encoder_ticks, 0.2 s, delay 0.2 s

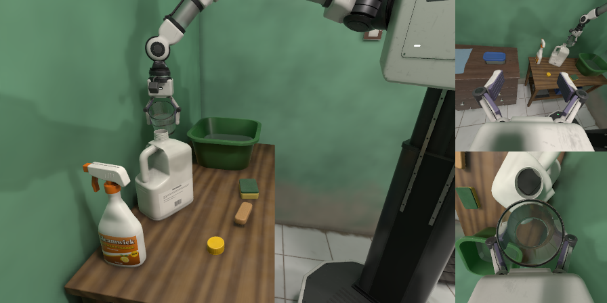R joints 115 40 70 -21 -42 99, 564 -573 278, 2 3 -100, 86 -50 0, 76. L joints 148 52 117 61 -37 41, 546 277 525, 51 -81 -28, -82 -56 14, 96. Torso joints 807. Camera 849 184 517, -54 -74 -40, -82 58 2
3355,2505,2844,1810,1575,3171,76,3736,2640,3379,2747,1626,2515,96,807

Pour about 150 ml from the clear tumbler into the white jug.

3338,2449,2849,1691,1559,3312,67,3737,2642,3379,2744,1627,2516,96,807
